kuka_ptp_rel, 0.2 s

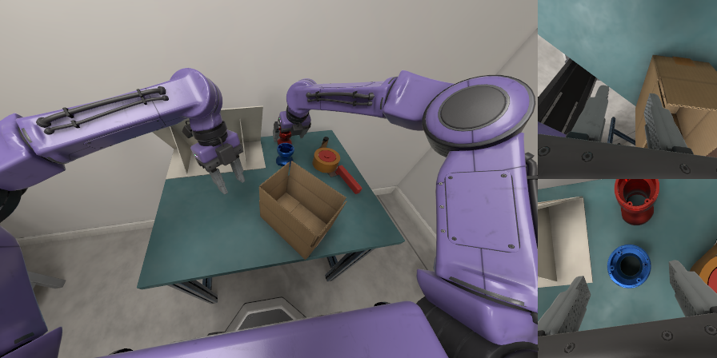R joints 129 17 37 74 -39 -58 -132, 678 -165 155, 41 3 -91, 8 -100 0, 94. L joints 117 31 82 98 -17 -109 -43, 426 44 216, -21 -15 -97, 58 -81 0, 44. Torso joints 641. Base. Head -8 50. Camera 126 -11 573, 64 -9 -77, -14 -99 0

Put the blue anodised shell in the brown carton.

R: PTP_REL {A1 -5.19, A2 -1.76, A3 -0.12, A4 -4.66, A5 -0.87, A6 2.18, A7 -1.80}
R: GRIP(94.0)
L: PTP_REL {A1 -0.06, A2 -0.05, A3 -0.02, A4 -0.12, A5 0.00, A6 -0.03, A7 -0.06}
